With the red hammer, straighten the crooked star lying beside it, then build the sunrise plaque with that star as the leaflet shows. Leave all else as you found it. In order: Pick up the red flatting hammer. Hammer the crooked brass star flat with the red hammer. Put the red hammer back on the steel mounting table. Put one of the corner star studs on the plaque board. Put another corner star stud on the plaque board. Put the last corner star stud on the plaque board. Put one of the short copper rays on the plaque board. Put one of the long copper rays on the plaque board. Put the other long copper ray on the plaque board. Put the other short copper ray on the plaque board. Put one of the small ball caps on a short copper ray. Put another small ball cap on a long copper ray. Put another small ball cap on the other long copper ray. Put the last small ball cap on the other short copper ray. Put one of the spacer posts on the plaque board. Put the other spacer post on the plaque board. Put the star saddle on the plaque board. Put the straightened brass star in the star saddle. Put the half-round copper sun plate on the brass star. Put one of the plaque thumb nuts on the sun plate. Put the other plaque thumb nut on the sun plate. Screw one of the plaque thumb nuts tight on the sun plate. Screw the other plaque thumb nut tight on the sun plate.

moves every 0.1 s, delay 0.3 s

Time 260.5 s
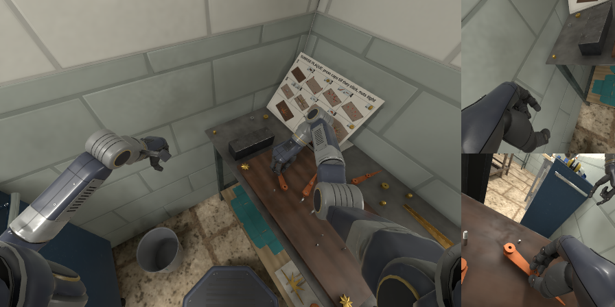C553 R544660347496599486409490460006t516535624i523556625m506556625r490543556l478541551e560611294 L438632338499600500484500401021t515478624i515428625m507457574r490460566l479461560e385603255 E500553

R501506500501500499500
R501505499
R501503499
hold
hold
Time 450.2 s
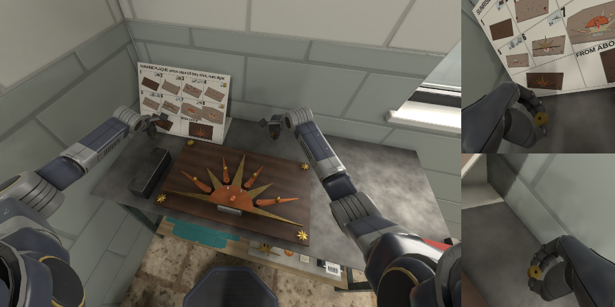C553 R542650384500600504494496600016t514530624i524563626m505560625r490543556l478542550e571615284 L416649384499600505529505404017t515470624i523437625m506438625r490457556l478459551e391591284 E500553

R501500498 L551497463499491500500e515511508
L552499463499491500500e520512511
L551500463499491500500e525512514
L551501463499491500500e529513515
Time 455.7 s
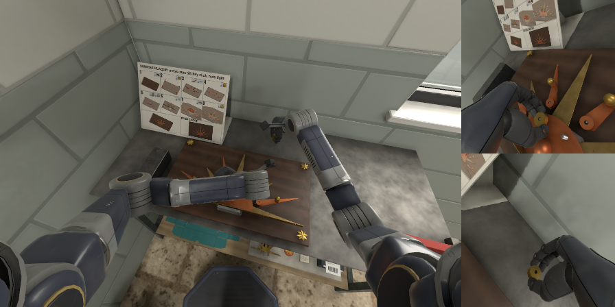C553 R541648380500600504494496600016t515530624i524562625m506560625r490543556l478542550e571617281 L492656328498600503552504415017t515470624i523438625m506438625r490457556l478459551e427604298 E500553

L501500498500512500500t499501500i500499500m500499500
Rt504514496i498490497m499496498 Lt499502500i500498500m500497500
Lt499503500i500497500m500496500
Lt500504500i500496500m500496500
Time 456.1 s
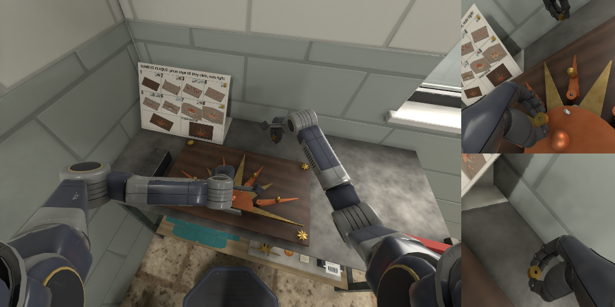C553 R542648380500600503494497600016t513530624i524562625m507561625r490543556l478542550e572617281 L493657328500600504492504400018t516471624i524437625m506438625r490457556l478459551e413596298 E500553

Rm500495498 Lt500505500i500494500m500492500r500502504l500500503
Ll500501503
Lm500496500r500502507l501502506
Lt501501500r500500504l500501503
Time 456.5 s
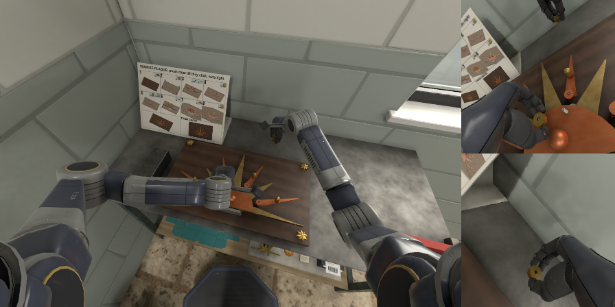C553 R542648380500600504494497600017t514530624i524563626m506561625r490543556l478542550e571617281 L493657328500600504492504400026t514475624i524433625m506433625r490457556l478459551e412596298 E500553

Rt503516495 L500499501m500501500r500500502l500500503
Ri497489496m500494498 L500499506498500500500r500500502l500500502
L501498511496500500500
Rt504517495i498488496 L501498508r500500502
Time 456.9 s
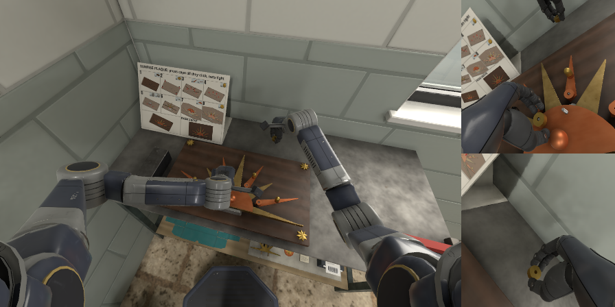C553 R542648380500600504494497600017t515530624i524563626m507561625r490543556l478542550e571617281 L493657328500600504492504400034t515477624i524429625m506428625r490459562l478460556e412596298 E500553

Rt503514496i499490497m500496498 Lr500500502l501500501
Lt500495499
L499499501t500493499l500500501
Lr500501501
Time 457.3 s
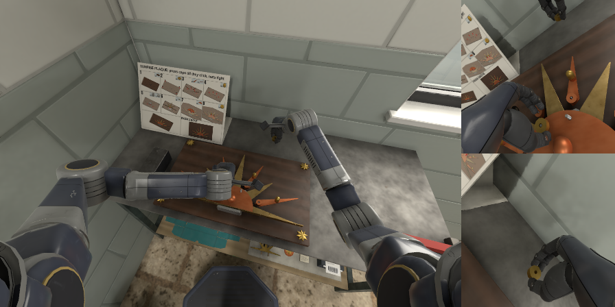C553 R542648380500600504494496600017t515530624i523563625m507561625r490543556l478542550e571617281 L493656331500600500492500400038t515482625i524429625m506429625r490459564l478460558e413595299 E500553

L495499503t501492499
L491499506500501499500t501491499
L491498509t500489499e492493500
L494498511501500500500
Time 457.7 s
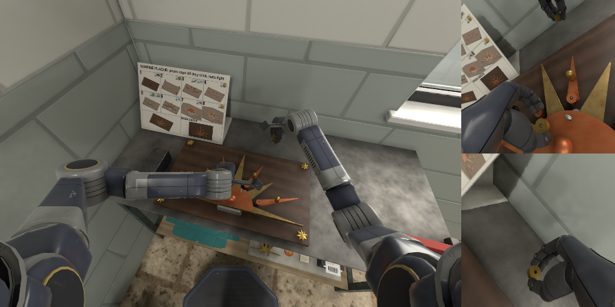C553 R542648380500600504494496600017t515530624i524563626m507561625r490543556l478542550e571617282 L493657331500600500492500400038t515482625i524429625m506429625r490460566l478460559e412595298 E500553

L498499513t498485498
L502499513t500482497
L508499510t505481497
L512499504t508486498
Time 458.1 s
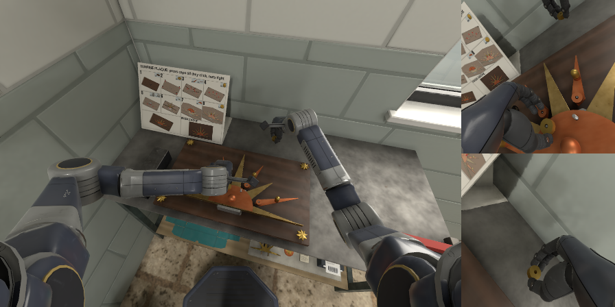C553 R542648381500600504494496600017t515530624i524563626m507561625r490543556l478542550e572617282 L491656334500600499490499400042t513486625i524429625m506429625r490460566l478460559e410593299 E500553

L512499497t507495499
L509499494t501506502
L506499491t499510502
L502500491t499510502
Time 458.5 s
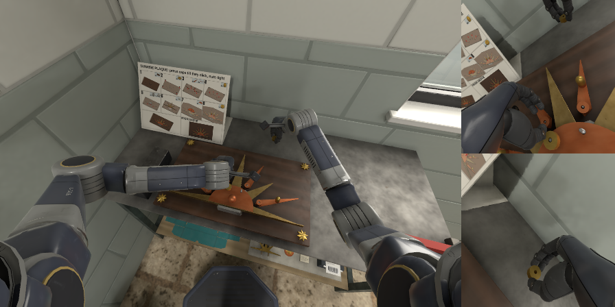C553 R542648380500600503494497600017t515530624i524563626m507561625r490543556l478542550e572617281 L494656337500600500491500400023t515467622i524429625m506429625r490460566l478460559e413594300 E500553

L499501489t498511502
L496501487t497514502e497499499
L491501489t495516502
L487501493t493516502
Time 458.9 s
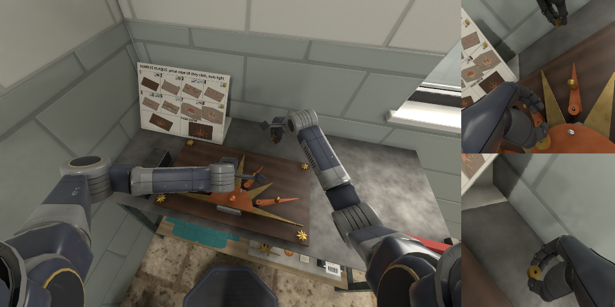C553 R542648380500600503494497600017t515530624i524563626m507561625r490543556l478542550e571617281 L496656335501600501491501400024t518468623i524429625m506429625r490460566l478460559e415595299 E500553

L486501499t491512501
L487501504t491505500
L492500507t495500499
L496499509t498496499
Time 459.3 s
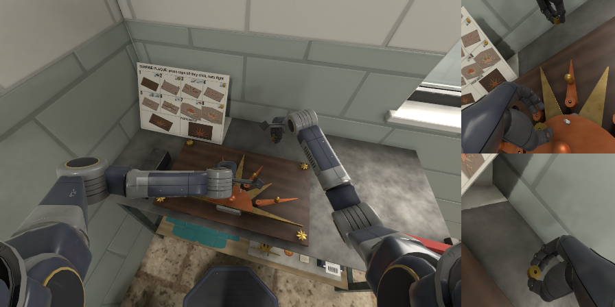C553 R541648380500600504494496600017t515530624i524563626m507561625r490543556l478542550e571617281 L493656332501600500491500400040t518484625i524429625m506429625r490460566l478460559e411594299 E500553

L501499508t502493500
L504499508t504491500
L507499506t506488500
L510499504t509487500
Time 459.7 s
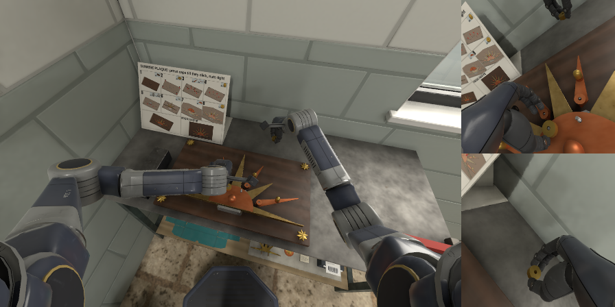C553 R542648380500600503494497600017t515530624i524563626m507561625r490543556l478542550e572617281 L490656335500600500491500400043t510487624i524429625m506429625r490460566l478460559e410594298 E500553

L513499499t512487499
L514500494t514490499e511500505
L512501489t514497500
L507501487t509504501
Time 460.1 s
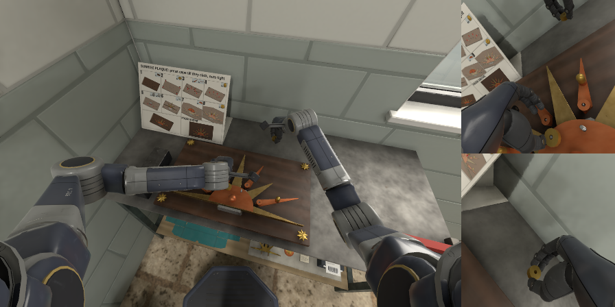C553 R542648380500600504494497600017t515530624i524563626m507561625r490543556l478542550e572617281 L493656338500600500491500400034t506478624i524429625m506429625r490460566l478460559e413594300 E500553

L500500487t504506502
L496499490t500506501
L492500493t498507501
L491501495t496506501
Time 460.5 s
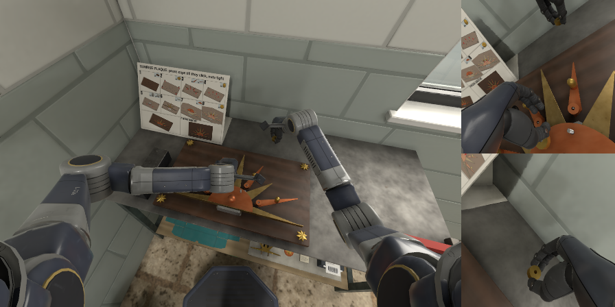C553 R541648380500600504494496600017t515530624i524563626m507561625r490543556l478542550e571617281 L496657334500600500491500400026t522470623i524429625m506429625r490460566l478460559e414594300 E500553

L493501497t494506501
Lt493505501
Lt491503500
Lt490501500
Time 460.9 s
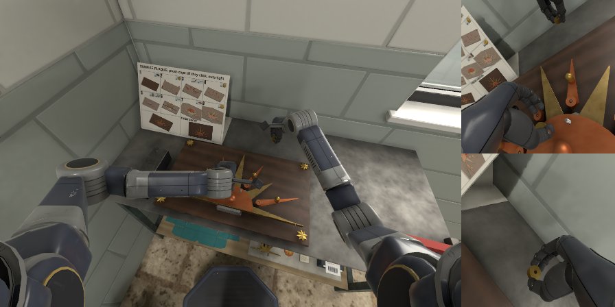C553 R541648380500600503494497600017t515530624i524563626m507561625r490543556l478542550e571617281 L494657332501600500491500400033t525477624i524429625m506429625r490460566l478460559e412595298 E500553

Lt489499500
Lt490497499
L495499501t492495499
L491499503500499501500t495493499
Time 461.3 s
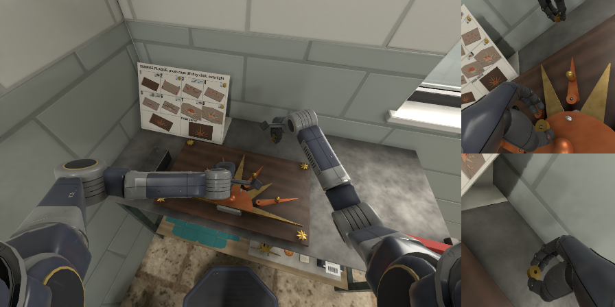C553 R542648380500600504494496600017t515530624i524563626m507561625r490543556l478542550e571617281 L493657332501600500491500400039t518483625i524429625m506429625r490460566l478460559e412595299 E500553

L490499506t497492499
L492499508t499492499
L497499510t501492499
L502499509t503495499e503495505
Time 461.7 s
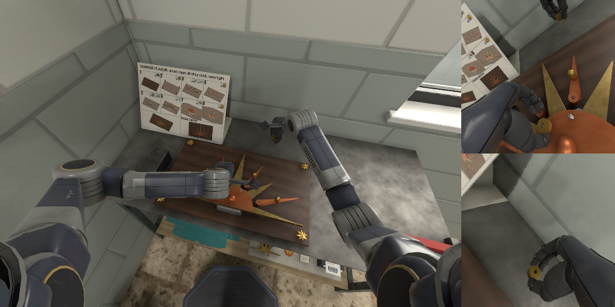C553 R542648380500600504494496600017t515530624i524563626m507561625r490543556l478542550e571617282 L491657332500600500492500400038t510482625i524429625m506429625r490460566l478460559e410595298 E500553

L506499507t505496500
L509499504t506496500
L511500500t507497500
L512500496t508500500
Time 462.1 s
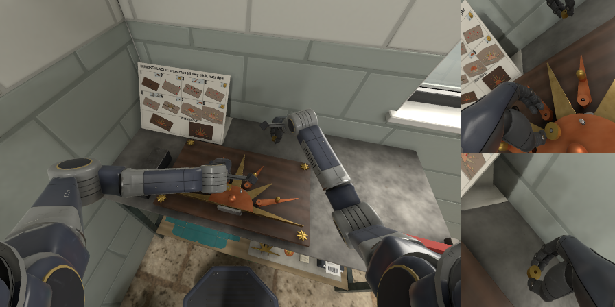C553 R542648380500600503494497600017t515530624i524563626m507561625r490543556l478542550e572617281 L490657336500600500492500400032t509477624i524429625m506429625r490460566l478460559e411593299 E500553

L510500492t509503501
L508501488t508507502
L504501486t506511502
Rt504515496m499496499 L499501485t504514503
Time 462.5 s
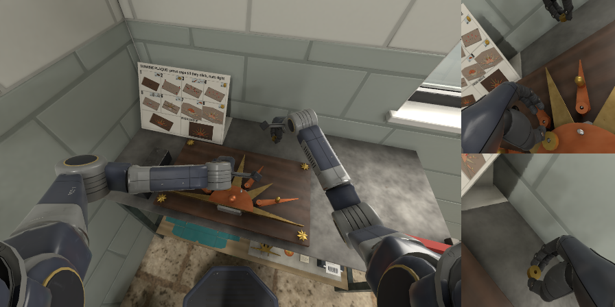C553 R542648380500600503494497600017t515530624i524563626m507561625r490543556l478542550e572617281 L494656337500600500492500400024t512469622i524429625m506429625r490460566l478460559e414594300 E500553

L494501487t499516503
L490502491t495515502
L488502496t494511501e491497497
L488501501t493506500
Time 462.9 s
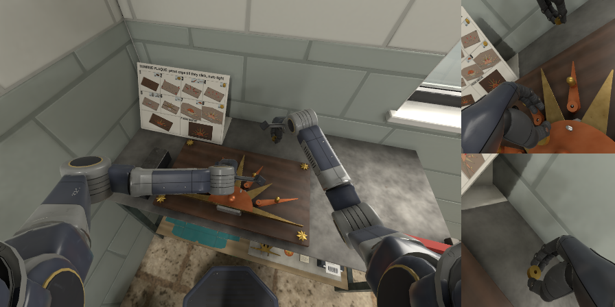C553 R541648380500600503494497600017t516530624i524563626m507561625r490543556l478542550e571617281 L495656333500600500492500400028t523472623i524429625m506429625r490460566l478460559e413595299 E500553

L491499505t494501500
Rt501516495m500496498 L494499508t494497500
L498499509t496495500
L502500508t498493499
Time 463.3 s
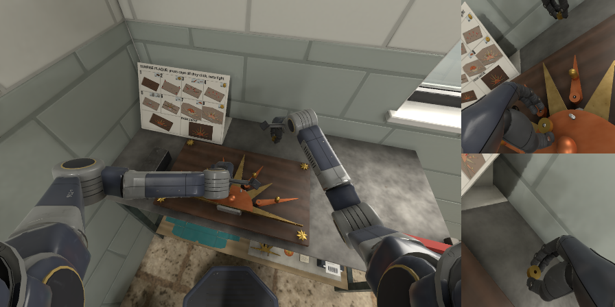C553 R542648380500600504494497600017t517530624i524563626m506560625r490543556l478542550e572617281 L491657332500600500492500400043t518487625i524429625m506429625r490460566l478460559e410594298 E500553

L506500507t501490499
Rt502517494i498489496m500495498 L509499505t503489499
Rt502518494 L511499502t507489499
Ri498488496 L513499497t510489500
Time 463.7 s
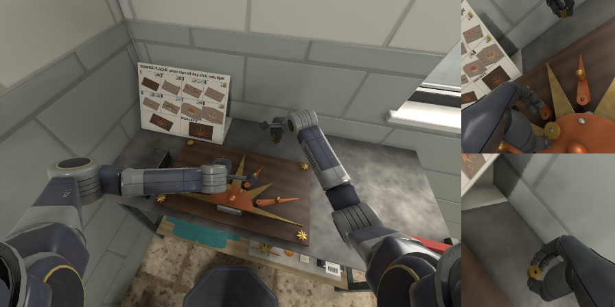C553 R542648380500600504494496600017t516530624i524563626m506561625r490543556l478542550e572617282 L490657336500600500492500400042t509486625i524429625m506429625r490460566l478460559e411594299 E500553

Rm500494498 L512499493t513491500
L511500488t514497501e507501503
L506501485t513504502
L501501485500500500500t509510503
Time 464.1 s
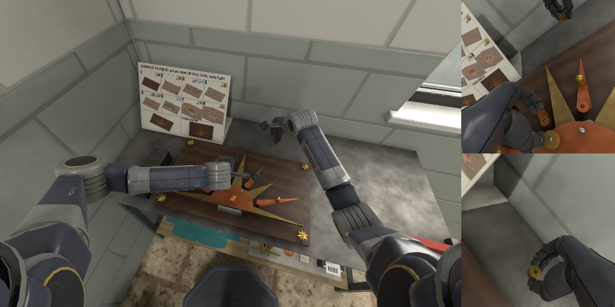C553 R542648380500600503494497600016t516530624i523563626m506561625r490543556l478542550e572617281 L494657337499600500491500400027t507472622i524429625m506429625r490460566l478460559e414594300 E500553

L495501487t504514503
L491501491t499515503
L489502495t496515502
L488502500t495512501
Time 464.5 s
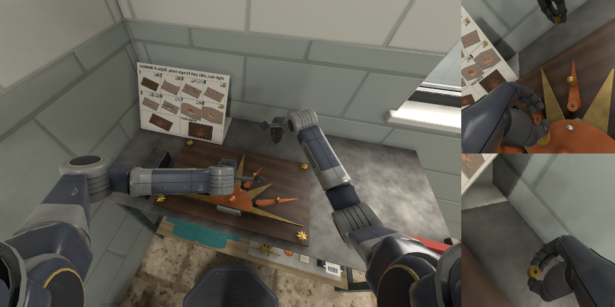C553 R541648380500600503494497600016t515530624i524563626m507561625r490543556l478542550e571617281 L495656333500600500491500400023t524467623i524429625m506429625r490460566l478460559e413594299 E500553

L489501505t493507500
L492500508t492501500
L496500509t491497500
L500499510t490491499
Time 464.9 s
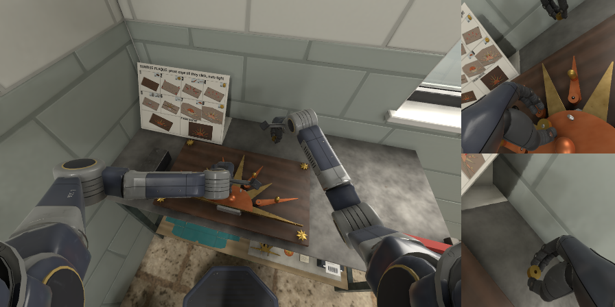C553 R542648380500600504494496600016t515530624i524563626m507561625r490543556l478542550e571617282 L491657332500600500492500400041t526485625i524429625m506429625r490460566l478460559e410594298 E500553

L504499510t490487499e506496506
L507500508t494483499
L510500503t500481499
L512499498t506483499
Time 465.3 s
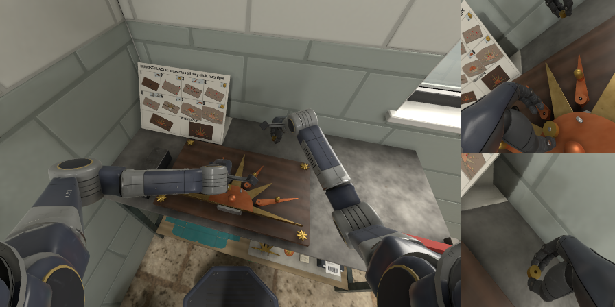C553 R542648380500600504494496600016t515530624i524563626m507561625r490543556l478542550e572617282 L491657336500600500491499400048t513492625i524429625m506429625r490460566l478460559e411593299 E500553

L511499493t510487499
L509500488t510494500
L505500486t510501501
L501501486t510508503
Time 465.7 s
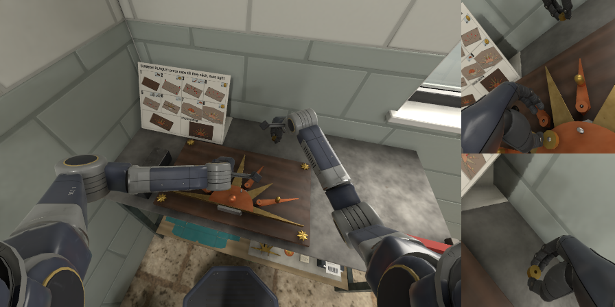C553 R542648380500600503494497600016t515530624i524563626m507561625r490543556l478542550e572617281 L494657337499600500491500400027t505471622i524429625m506429625r490460566l478460559e414594300 E500553

L496501487t508514504
L493502489t506519505
L492502491t503525505e493497498
L491502493t500530505
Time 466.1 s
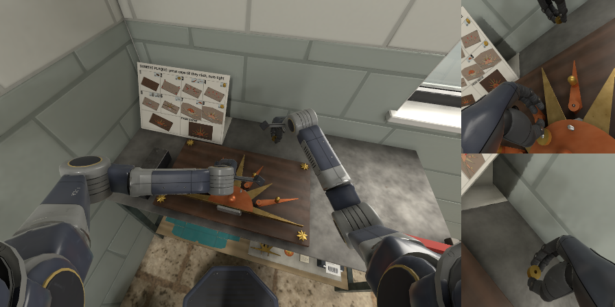C553 R542648380500600503494497600016t515530624i524563626m507561625r490543556l478542550e571617281 L494656334500600501492501400014t516459620i524429625m506429625r490460566l478460559e413595299 E500553

L492502496t496534505
L494503498t493537505
L496503500t491539504
L499503501t490540503
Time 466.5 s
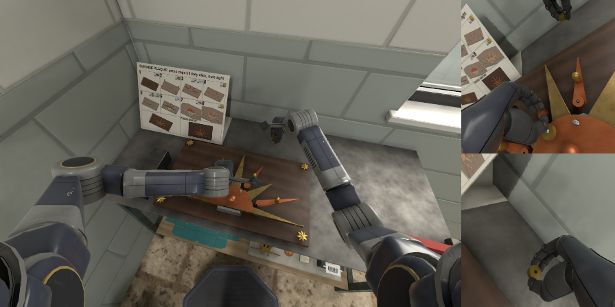C553 R541648380500600503494497600016t515530624i524563626m507561625r490543556l478542550e571617280 L491656334500600501492501400015t525459620i524429625m506429625r490460566l478460559e410593298 E500553

L502504499t488539502
L505505497t486536500
Rt501518494m499493497 L507506493t485534499
L508506489t484532497
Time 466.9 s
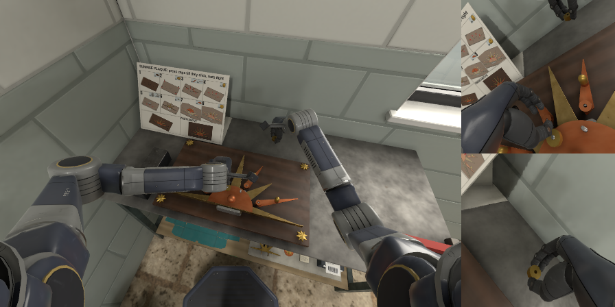C553 R541648380500600503494497600016t515530624i524563626m507561625r490543556l478542550e571617281 L491656338500600501493501400029t525473623i524429625m506429625r490460566l478460559e411593299 E500553

L507506485t486530497
L505506481t489529497
L501506479t492529498
L498506478t495529499e498502498
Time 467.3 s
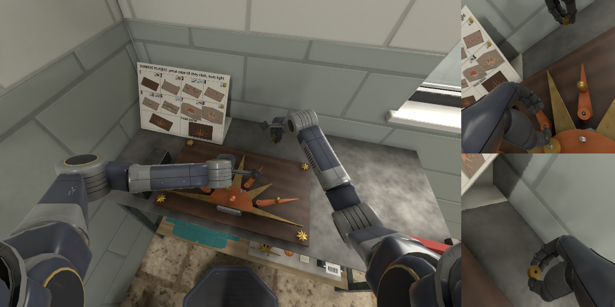C553 R541648380500600503494497600016t514531624i524563626m506561625r490543556l478542550e571617280 L494655338500600501493501400034t514478624i524429625m506429625r490460566l478460559e414593300 E500553

L494506478t497530500
L491505480t498532501
L491505482t498534502
hold
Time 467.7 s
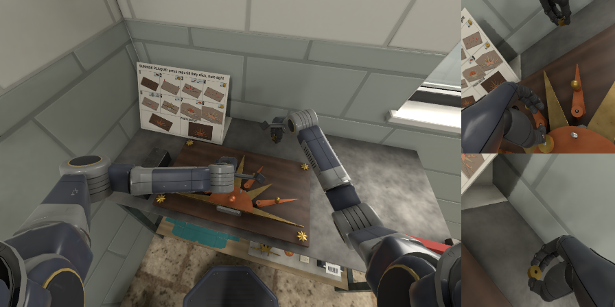C553 R541648379500600503494497600016t514531624i524563626m506561625r490543556l478542550e571617280 L494656335500600502492502400023t512467621i524429625m506429625r490460566l478460559e413594299 E500553

hold
hold
R499498498
L500509495
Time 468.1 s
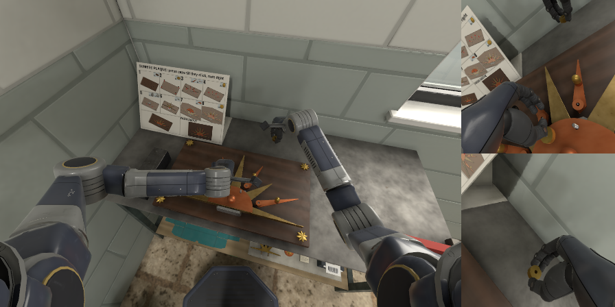C553 R541648379500600503494497600016t514531624i524563626m506561625r490543556l478542550e571617280 L492656333500600502493502400018t519462619i524429625m506429625r490460566l478460559e412594298 E500553

L503512505496502501500
L506515506
L510515496t496523502
L510515485t499517502e512507502
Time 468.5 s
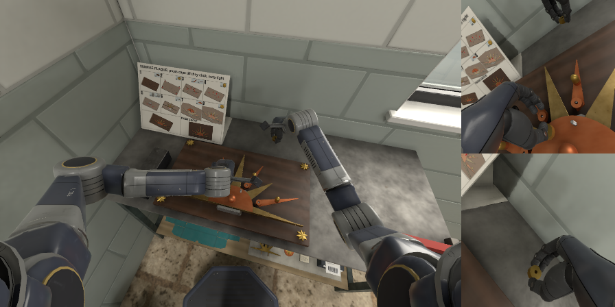C553 R542648380500600504494496600016t514531624i524563626m506561625r490543556l478542550e571617282 L493655335501600501492501400028t515472621i524429625m506429625r490460566l478460559e413593300 E500553

L507515479t503514502e508507499
L502515475t508514503
L497514473t510516504
L492513474t510513506m500501500
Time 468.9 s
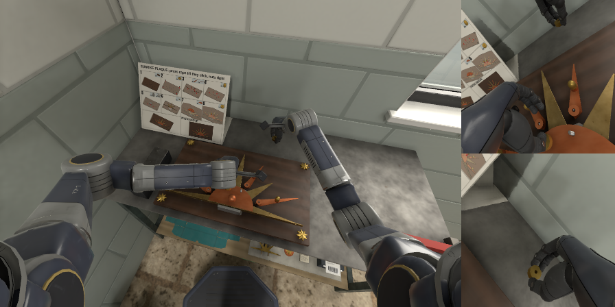C553 R542648380500600503494497600016t514531624i524563626m506561625r490543556l478542550e571617282 L497655335500600498491498400034t505478620i524429625m506429625r490460566l478460559e417593302 E500553

L488512476502500499500t508514507
L488511480503500499500t504515508i500504500m500505500
Lt500518509m500505500
Lt497520510i500504500m500505500
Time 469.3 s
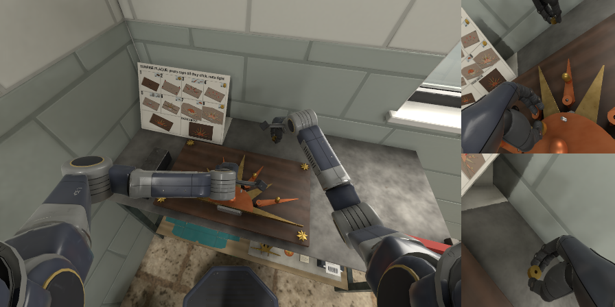C553 R542648380500600503494497600016t514531624i524563626m506561625r490543556l478542550e571617281 L494656329499600500490500400013t513457616i524429625m506429625r490460566l478460559e413595298 E500553

Lt497521510i500504500m500501499
Lt497520510i499500500
Li500499500
Lt497519510m500502499
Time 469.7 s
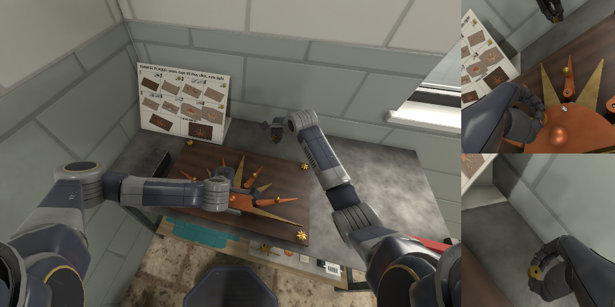C553 R542648380500600504494497600016t514531624i524563626m506561625r490543556l478542550e571617281 L492656327501600504490504401001t518448614i524433625m506430626r490460566l478460559e411596297 E500553

Li500501500m500502499
Lt497519510m500502499
Lt497519510
Lm500502499
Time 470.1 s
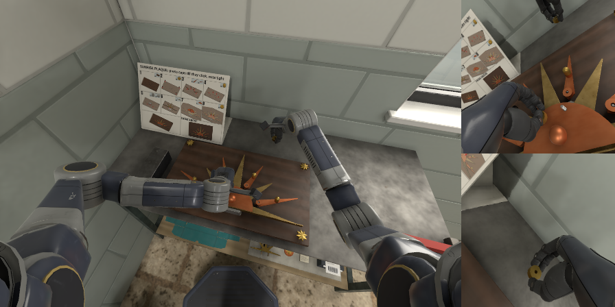C553 R542648380500600504494496600016t514531624i524563626m506561625r490543556l478542550e571617282 L493656327501600504490504401001t518445615i524431626m506428626r490460566l478460559e411596298 E500553

Lt497518509m500502499
Rt503517495i499488497 Lt497518509
Lm500502499
Lt497518509
Rt503518495 Lt497517509m500501500
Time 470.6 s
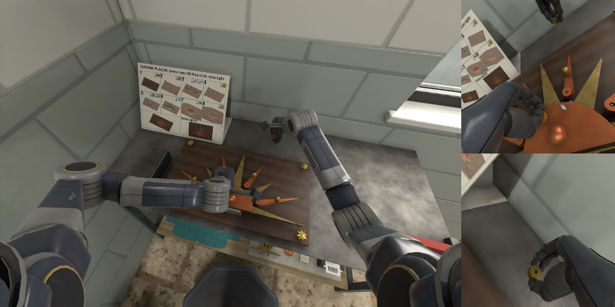C553 R542648380500600504494496600016t514531624i524563626m506561625r490543556l478542550e571617282 L493656326501600504490504401000t518443615i524431626m506427626r490460566l478460559e411596298 E500553

Rt503519494
Ri497488496m500493497
L497510496498511501500t497516508e491491501
L497510496497531501500e475472502
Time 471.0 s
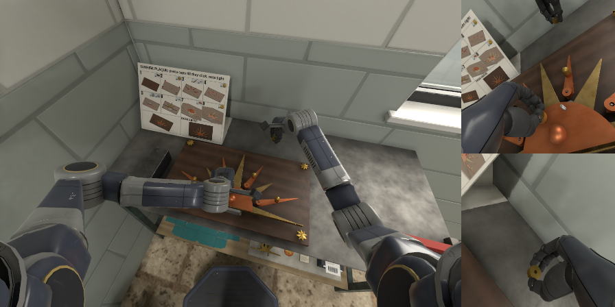C553 R542648380500600504494496600016t515531624i525562626m506560625r490543556l478542550e571617282 L493656326501600504490504401000t518442616i524431626m506426626r490460566l478460559e411596298 E500553

L497511496497545501500e470457504
L497511495497550500500t498520508i500502499m500502499e480445510
L497511495497547500500t500511505i499507498m500507498r500499498l501500499e496443515
L498511496498540501500t502501501i499513497m500513496r500500497l501500497e512448518
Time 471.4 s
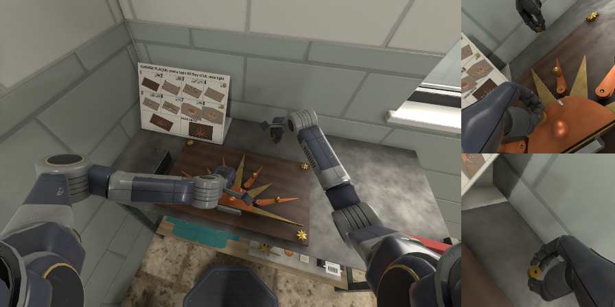C553 R542648381500600504494496600016t515530624i524563626m506560625r490543556l478542550e572617282 L493656327502600503453504412000t516440616i524432626m506427626r490460566l478460559e403585299 E500553

Re500499501 L499511495498535501500t504494496i498515495m499516494r500500497e535442525
L500510496498526500500t504494497r500500497
L501508497499513500500i498509497r500500497l500500498
Lm500510497r500500497l500500498
